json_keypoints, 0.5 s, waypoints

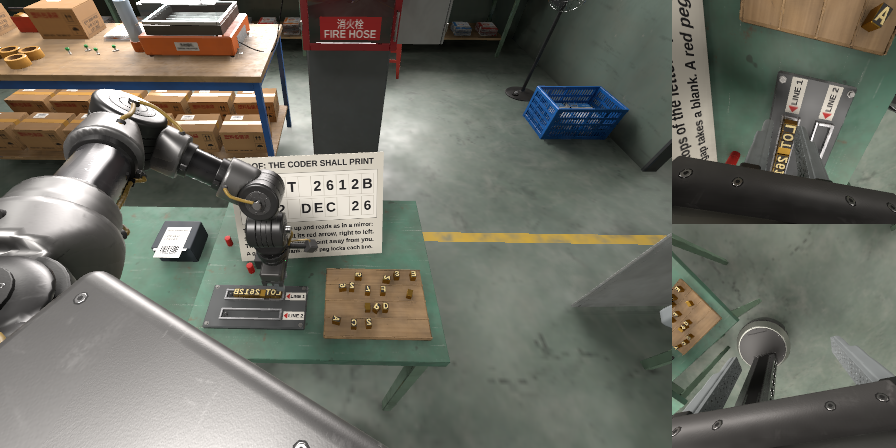R 441 -318 395, 0 0 -100, 0 -100 0, 110. L 388 336 67, 0 0 -100, -90 -43 0, 27. Base. Head 28 50. Camera 119 36 743, 57 30 -77, 47 -88 0
{"right": {"points": [441.0, -317.6, 515.2, 440.9, -252.6, 395.2, 440.9, -382.6, 395.3]}, "left": {"points": [388.1, 336.0, 187.4, 366.9, 326.4, 67.4, 409.2, 346.6, 67.4]}, "base": [0.0, 0.0, 0.000], "head": [0.487, 0.871]}

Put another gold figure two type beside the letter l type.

{"right": {"points": [440.6, -317.5, 515.5, 440.6, -252.5, 395.5, 440.6, -382.5, 395.5]}, "left": {"points": [477.4, 190.3, 173.2, 455.9, 181.0, 53.2, 498.5, 200.5, 53.2]}, "head": [0.485, 0.871]}
